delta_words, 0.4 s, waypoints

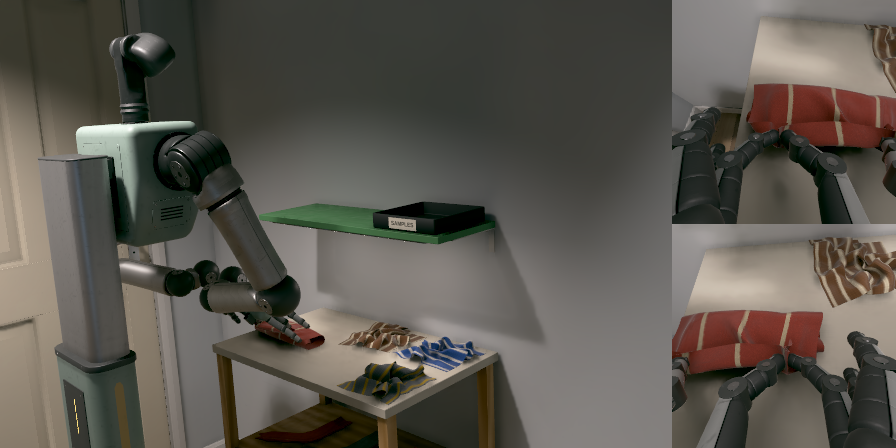R -190 634 1911, 49 74 47, 70 -1 -72, 0, tips 0 -7 146, 23 78 145, 0 9 148, -23 78 145. L -280 636 2009, 49 74 45, 68 0 -73, 0, tips 0 5 146, 23 -78 145, 0 -13 147, -23 -78 145. Base. Camera 701, -1 18 98, 100 6 0

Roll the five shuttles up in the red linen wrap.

R left 14 down 13 near 14 tipaway 0t500513494i500500500m500481491r500500500 L left 14 down 13 near 14 tipaway 0t500488494i500500500m500517493r500500500 B500500500
